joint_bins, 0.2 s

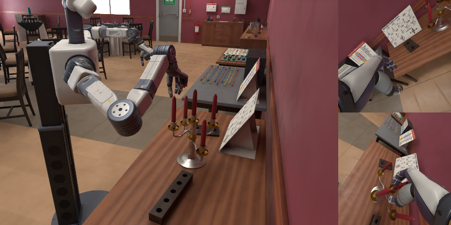R joints 60 59 -36 122 84 -85 10, 473 -209 382, 0 0 -100, 71 71 0, 37, tips 15 21 125, 24 73 125, 6 73 125, -10 40 66, -21 39 59. L joints 39 105 -32 120 106 -54 -4, 430 400 373, 0 0 -100, -91 42 0, 55, tips 15 -12 125, 24 -82 125, 6 -82 126, -10 -40 66, -21 -39 59. Torso joints 720. Base. Camera 223 -1291 769, 19 90 -40, 98 -20 2

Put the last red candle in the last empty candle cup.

128 138 136 129 137 126 126 98 128 128 128 128 128 128 128 128 128 128 128 128 128 128 128 128 128 128 128 128 128 128 147 128 128 128 128 128 128 128 128 128 128 128 128 128 128 128 128 128 128 128
